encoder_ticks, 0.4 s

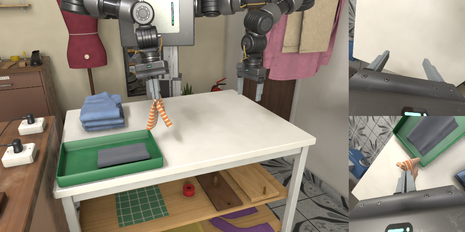R joints 96 0 -103 96 -70 -13 17, 525 32 1001, 29 13 -95, -17 -97 -18, 2. L joints 103 64 -124 129 -69 -9 -84, 368 398 951, 0 0 -100, -83 -56 0, 90. Torso joints 811. Base. Camera 1400 148 1313, -91 -6 -41, -5 100 -2
3141,2050,872,3144,1248,1899,2242,2,3218,2771,640,3514,1266,1944,1096,90,811,0,0,2048

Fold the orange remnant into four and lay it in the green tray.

3133,2119,871,3114,1238,1880,2317,0,3218,2770,640,3514,1265,1944,1097,90,811,0,0,2048
